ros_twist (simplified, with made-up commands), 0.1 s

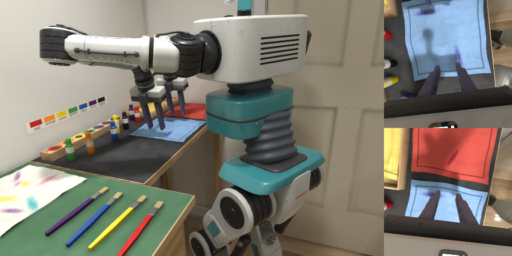R 455 18 47, 11 -19 -97, -86 -51 0, 44. L 364 180 46, 13 -21 -97, -86 -51 0, 44. Base. Camera -541 647 397, 77 -54 -34, -59 -80 -5

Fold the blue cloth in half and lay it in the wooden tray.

right_twist: {linear: {x: -0.005, y: 0.005, z: -0.004}, angular: {x: 0.00, y: 0.00, z: 0.00}}
right_gripper: {position: 0.044}
left_twist: {linear: {x: -0.006, y: 0.007, z: -0.001}, angular: {x: 0.00, y: 0.00, z: 0.00}}
left_gripper: {position: 0.044}
cmd_vel: {linear: {x: 0.000, y: 0.000}, angular: {z: 0.00}}
